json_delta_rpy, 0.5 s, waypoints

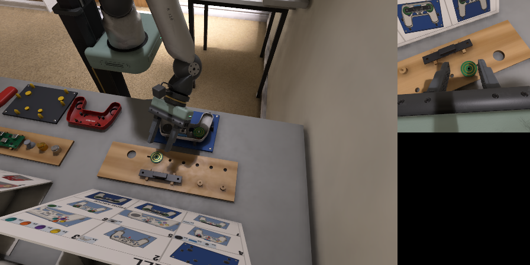R 314 -447 74, -23 -71 -67, -95 31 0, 48. Base. Camera 489 -742 615, -11 54 -83, 98 20 0

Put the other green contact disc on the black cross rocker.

{"arm": {"position": {"x": -14.3, "y": -14.5, "z": -28.4}, "rotation": {"roll": -0.2, "pitch": 0.1, "yaw": -0.5}}, "base": {"forward": 0.4, "left": 0.0, "turn_left": 0.0}}
